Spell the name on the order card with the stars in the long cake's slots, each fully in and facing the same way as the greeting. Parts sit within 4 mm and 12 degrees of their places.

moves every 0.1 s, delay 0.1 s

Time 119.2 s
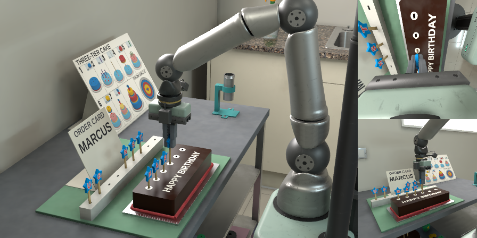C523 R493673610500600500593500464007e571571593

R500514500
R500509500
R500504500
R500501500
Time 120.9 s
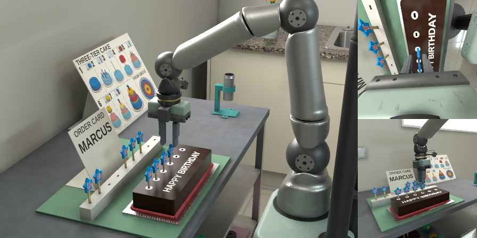C523 R492665609500600500593500464026e572571592

R466498472
R463503468
R461505467
R460505467
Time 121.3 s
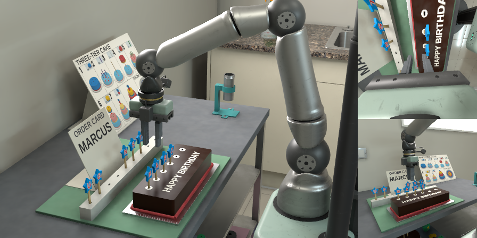C523 R475664594501600500593500464026e559574593

R460505467
R461506467e464515493
R461506468
R461505468
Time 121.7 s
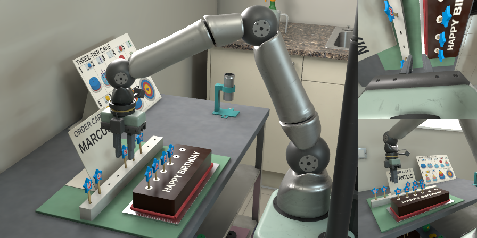C523 R459666581501600500593500464026e542581591

R463505470
R468504473
R477503480
R486502488
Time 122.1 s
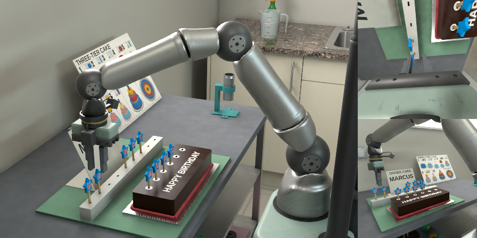C523 R444668569501600500593500464026e529589587

R493501495
hold
R500500500
hold
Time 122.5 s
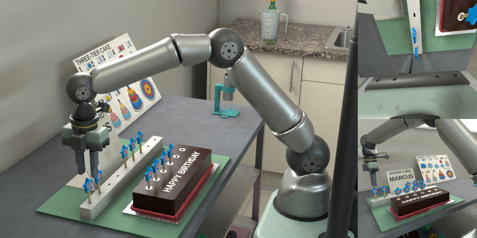C523 R441669567500600500593500464026e528591586

R500501500
R500509500
R500518500
R500524500
R501525500
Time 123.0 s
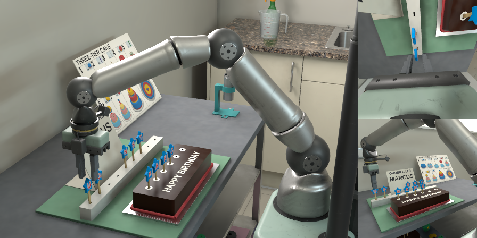C523 R441674567500600500593500464026e526592586

R500518500
R500511500
hold
hold
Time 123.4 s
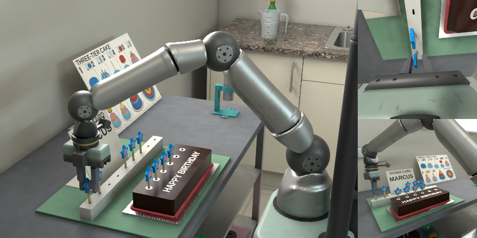C523 R442681567500600500593500464026e525593586

R500500500
R500500500500500500482
hold
hold
hold
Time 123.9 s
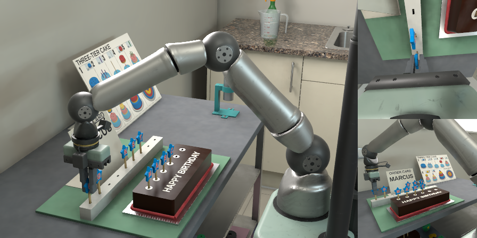C523 R442681567500600500593500464007e525593586

R500495500
R500487500
R500476500
R500465500
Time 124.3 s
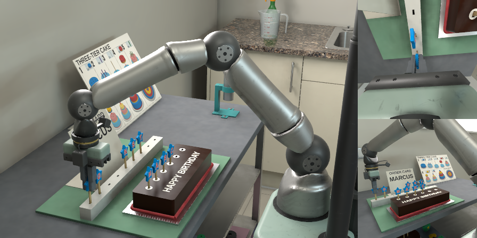C523 R442677567500600500593500464007e526592586

R509466504
R524476511
R534487521
R536495531
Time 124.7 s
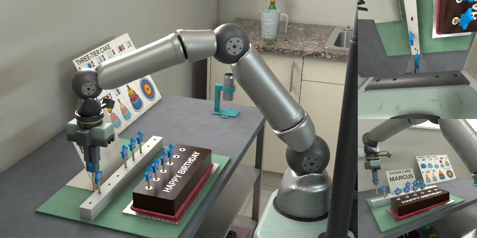C523 R448665570500600500593500464007e537584588

R535499538
R534500541
R534500541
R533500541
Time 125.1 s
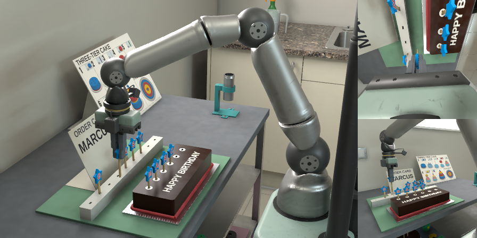C523 R464664587500600500593500464007e552577593

R533499541
R533500541
R533500541
R534500540
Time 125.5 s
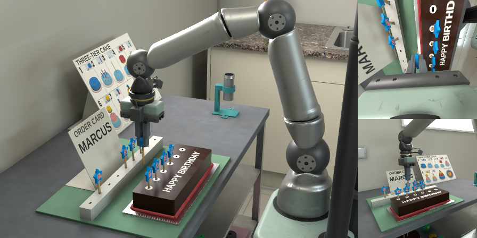C523 R478664605500600500593500464007e564573594

R534501537
R534503532
R529504522
R522505510
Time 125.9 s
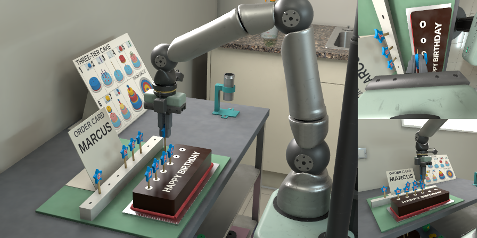C523 R493665620500600500593500464007e573571594

R512505502500500500500
R505503501
hold
hold
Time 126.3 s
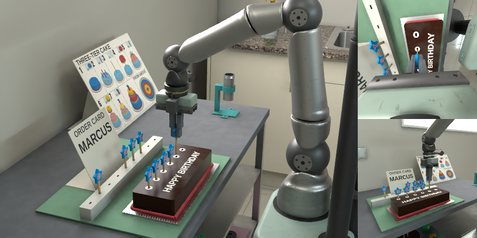C523 R498667622500600500593500464007e575571593

hold
R500502499
R500504499
R500509500
R500514500
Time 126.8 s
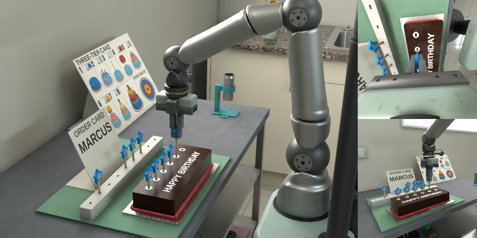C523 R498668622500600500593500464007e574571593

R500517500
R500517500
R500514500
R500509500
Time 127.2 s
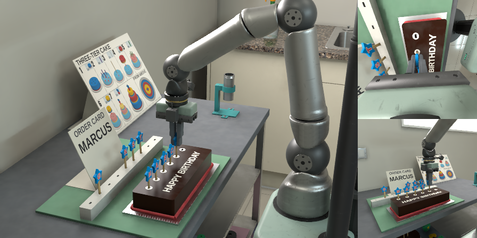C523 R498675622500600500593500464007e571571595

R500504500
hold
hold
R500500500500500500519
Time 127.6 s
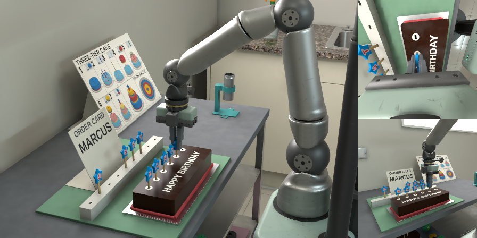C523 R498677622500600500593500464007e571571595

hold
hold
hold
R500499500
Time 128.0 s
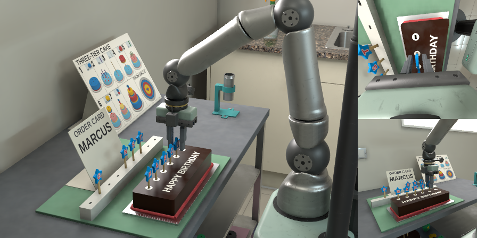C523 R498677622500600500593500464026e571571595

R500492500
R499483500
R498474501
R495470501
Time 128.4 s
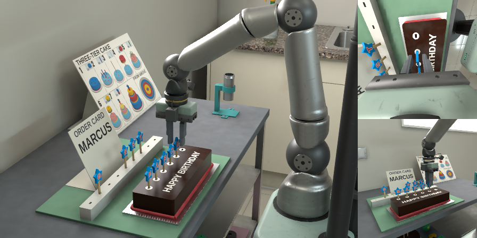C523 R497668622500600500593500464026e574571594

R483478504
R468491506
R457503509
R453508510
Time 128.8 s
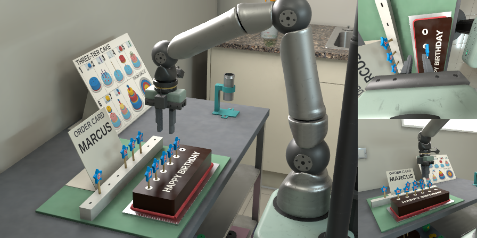C523 R485665624500600500593500464026e565573597

R454510510
R459509508
R471506506
R482504504
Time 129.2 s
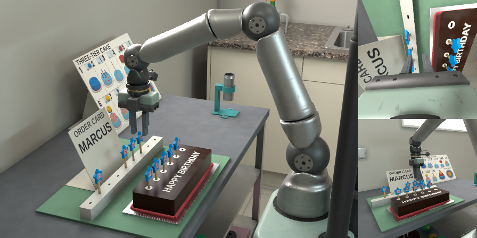C523 R468668628500600500593500464026e549579603

R492502502
R497500500
hold
hold
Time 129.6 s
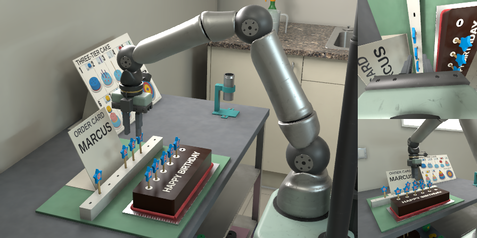C523 R466669628500600500593500464026e547580604

R500510500
R500519500
R500524500
R501524500
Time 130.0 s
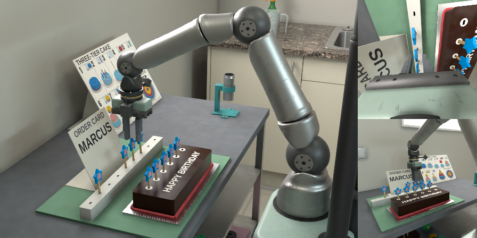C523 R466675628500600500593500464026e545581605

R500519500
R500512500
hold
hold
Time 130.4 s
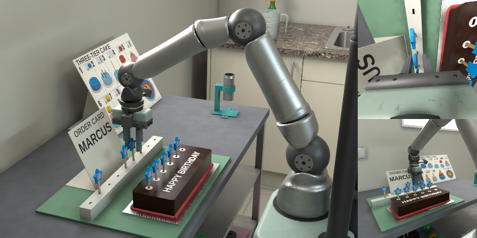C523 R466681628500600500593500464026e543582606

R500500500500500500482
hold
hold
hold
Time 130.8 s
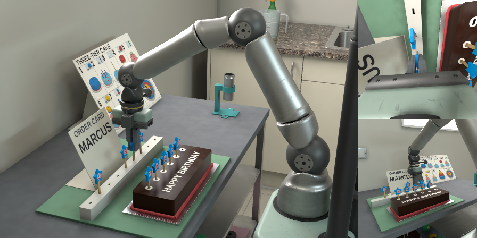C523 R466681628500600500593500464007e543582606

R500498500
R500490500
R500480500
R500469500
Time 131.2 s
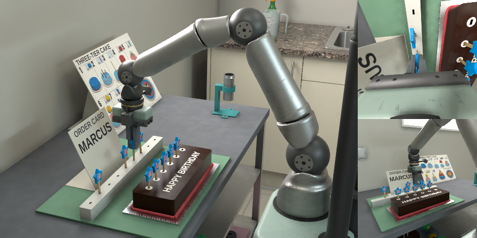C523 R466677628500600500593500464007e545581605

R503463500
R521471501
R541484503
R552493508
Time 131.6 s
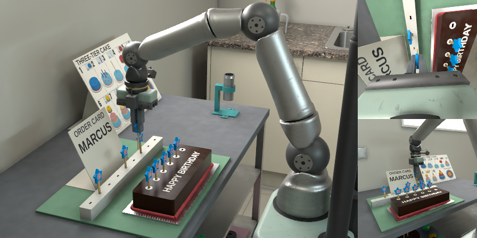C523 R475665629500600500593500464007e556576602

R553498511
R551502511
R546504509
R533505504
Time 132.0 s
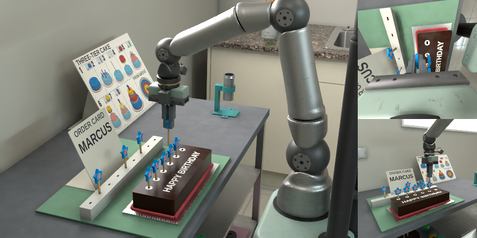C523 R497665633499600500593501464007e572571596

R520506499
R509504499
R503501500
hold
